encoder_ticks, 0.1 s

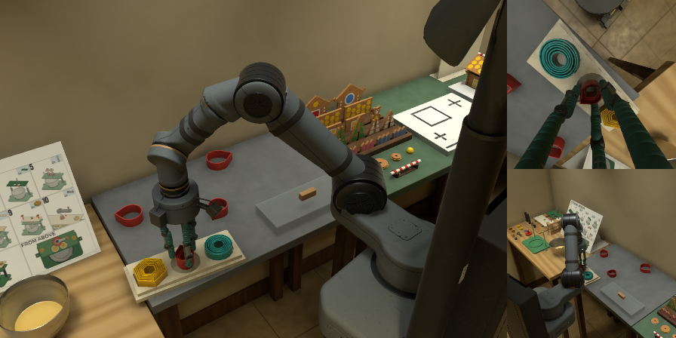R joints 7 -48 37 99 -13 51 -46, 509 234 51, 0 0 -100, -96 29 0, 44. Torso joints 723. Base. Camera -233 677 944, 59 -53 -61, -68 -73 -2
2131,1501,2465,3178,1897,2631,1526,44,723,0,0,2048

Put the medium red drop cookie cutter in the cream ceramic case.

2134,1498,2475,3183,1902,2612,1532,42,723,0,0,2048
